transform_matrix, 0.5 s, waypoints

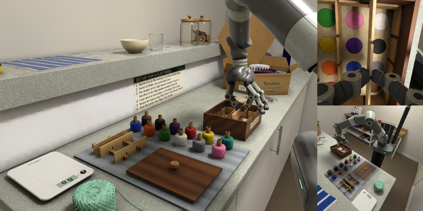R 304 -495 104, -12 3 -99, -96 26 12, 0, tips 0 -12 175, 30 95 176, 0 10 178, -30 95 176. Base. Camera 285 567 442, 33 -89 -31, -94 -35 -1
matrix: -0.258 -0.959 -0.117 0.304 -0.966 0.256 0.031 -0.495 0.001 0.121 -0.993 0.104; gripper: 0.000; thumb: 0.000 -0.012 0.175; index: 0.030 0.095 0.176; middle: 0.000 0.010 0.178; ring: -0.030 0.095 0.176
base: 0.000 0.000 0.000

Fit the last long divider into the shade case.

matrix: -0.263 -0.958 -0.117 0.304 -0.965 0.261 0.030 -0.495 0.002 0.121 -0.993 0.074; gripper: 0.001; thumb: 0.000 -0.003 0.171; index: 0.030 0.095 0.175; middle: 0.000 -0.004 0.172; ring: -0.030 0.094 0.177
